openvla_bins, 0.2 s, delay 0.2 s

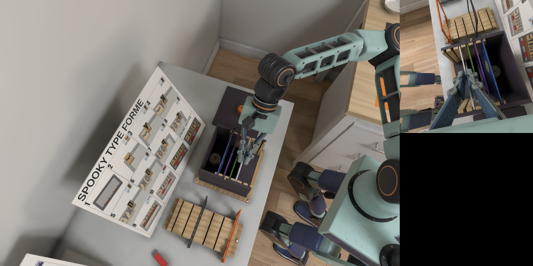R 133 70 810, -17 77 61, -93 -33 16, 8. Base. Camera 892, -1 -40 -91

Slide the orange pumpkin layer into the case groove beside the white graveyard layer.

125 133 103 128 128 128 17 128 128 128
